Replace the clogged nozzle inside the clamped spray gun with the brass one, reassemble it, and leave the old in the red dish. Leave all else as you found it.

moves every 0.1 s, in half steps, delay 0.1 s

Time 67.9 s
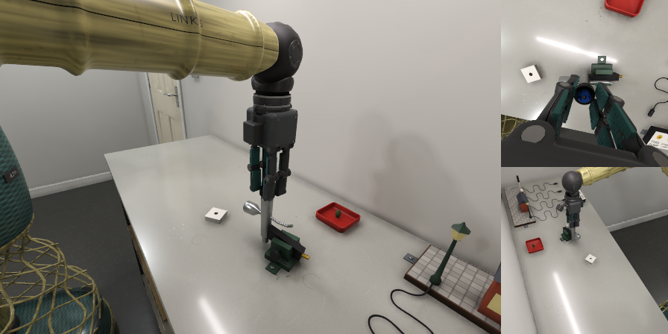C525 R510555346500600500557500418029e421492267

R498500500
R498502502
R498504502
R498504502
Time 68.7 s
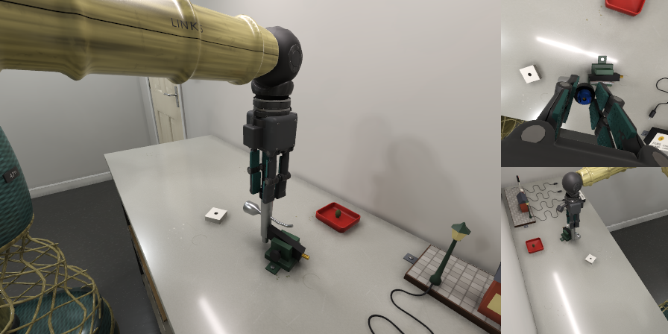C525 R510556346500600501557500418029e421493266

hold
R498504502500544500500e498496500
R498504502500588500500
R498504502500606500500
R498504502500608500500e485452522
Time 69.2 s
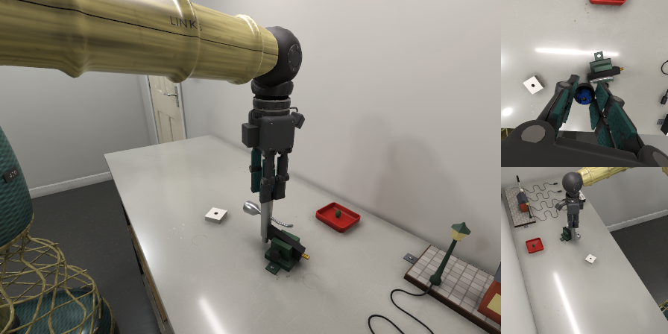C525 R510556346500600501529501404029e420491267

R498502502500608500500
R498502502500608502500
R498502502500610502500e491470518
R498502502500610500500
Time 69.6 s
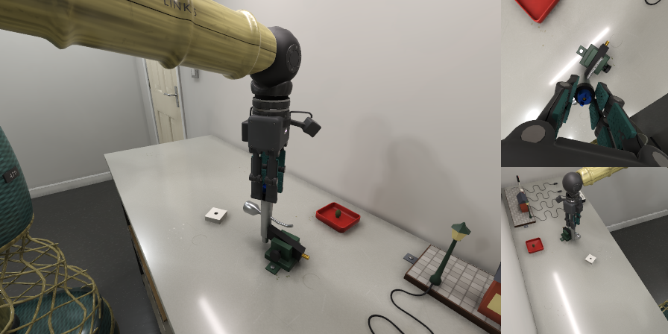C525 R510556346500600501453501412029e418482271

R498502502500610500500e491470522
R498502502500610502500
R498502502500612502500e491468526
R498502502500614502500
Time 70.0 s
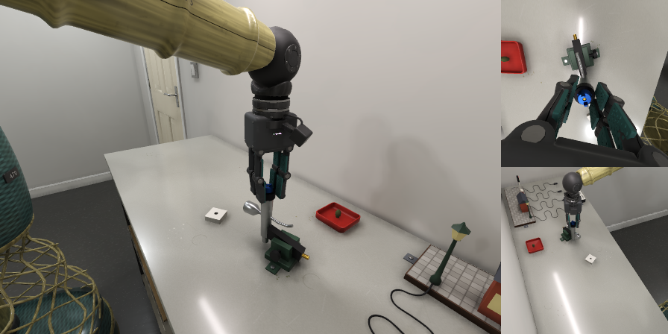C525 R510556346500600501404501474029e415476276

R498502502500614502500e489464532
R498502502500614502500
R498502502500612502500e489462540
R498500502500614502500
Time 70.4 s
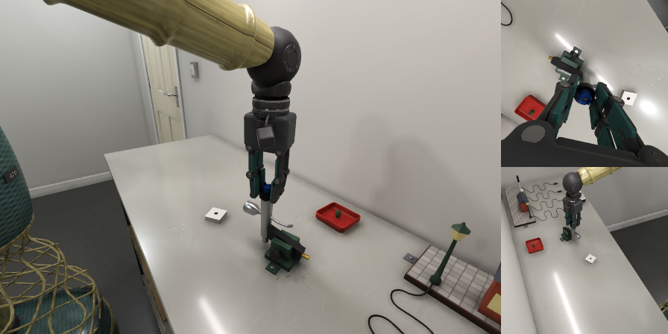C525 R510556346501600501416500554029e413468282

R498500502500612502500e488464546
R498500502500612502500
R498500502500612502500e488464554
R498500502500612502500
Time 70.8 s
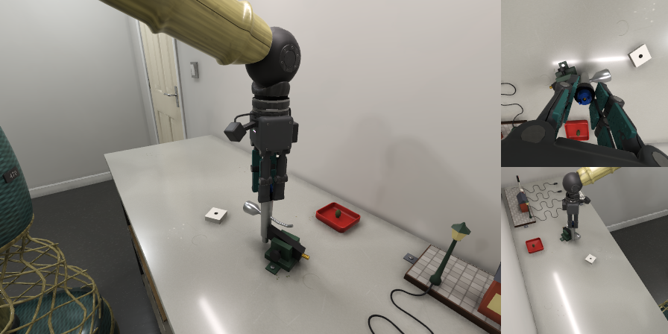C525 R510556347501600500483500599029e410459292

R498500502500612502500
R498500502500614502500e486470566
R498500502500614500500
R498500502500614500500
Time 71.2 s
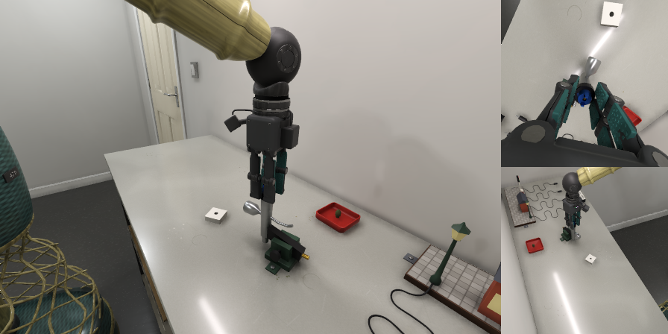C525 R510556347500600500562500579029e407452306

R498498502500612500500e488478574
R498498502500612500500
R498498502500612500500
R498498502500612500500e491488582
